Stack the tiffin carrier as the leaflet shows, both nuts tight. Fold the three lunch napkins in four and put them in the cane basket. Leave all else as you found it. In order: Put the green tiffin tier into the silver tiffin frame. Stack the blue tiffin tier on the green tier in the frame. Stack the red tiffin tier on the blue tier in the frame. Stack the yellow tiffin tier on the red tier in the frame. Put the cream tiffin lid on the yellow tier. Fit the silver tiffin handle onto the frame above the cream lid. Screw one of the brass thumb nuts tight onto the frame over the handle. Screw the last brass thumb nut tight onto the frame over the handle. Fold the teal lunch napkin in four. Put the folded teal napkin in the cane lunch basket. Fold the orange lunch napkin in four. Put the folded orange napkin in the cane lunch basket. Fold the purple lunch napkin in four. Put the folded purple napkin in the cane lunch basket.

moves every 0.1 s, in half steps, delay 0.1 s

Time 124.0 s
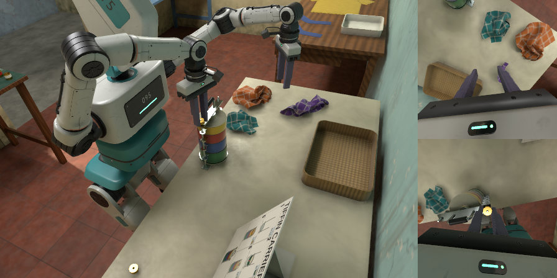C542 R481657448500600500418500442024e425569403 L561655504500600500483500599060e507608551

R500502500498586499500e503500499
R500502500500586500500e499498504
R500502500500586500500e497498503
R500502500500586500500
R500502500500580500500
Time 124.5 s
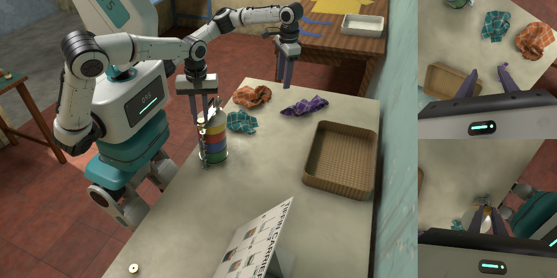C542 R481657448500600500402500521024e424569405 L561656504500600500483500599060e507608551

R500502500498548499500
R500502500500516500500
hold
hold
R500502500500498500510
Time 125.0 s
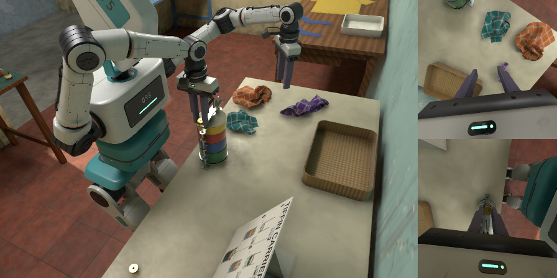C542 R481657448500600500413500549024e422567408 L561655504500600500483500599060e507608551

hold
hold
hold
hold
hold
R500498500500476500500
